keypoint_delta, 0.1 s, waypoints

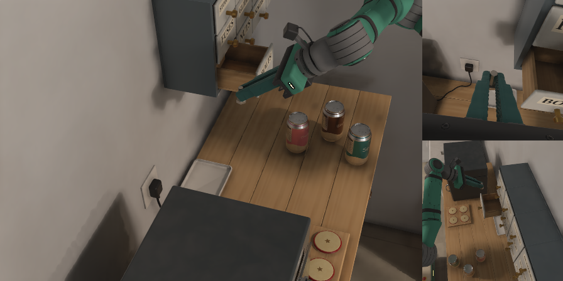R 24 821 1021, -75 61 26, 33 0 95, 11. Camera 1260, -4 69 73, 100 6 0

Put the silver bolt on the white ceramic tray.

R485600505506501516501501496
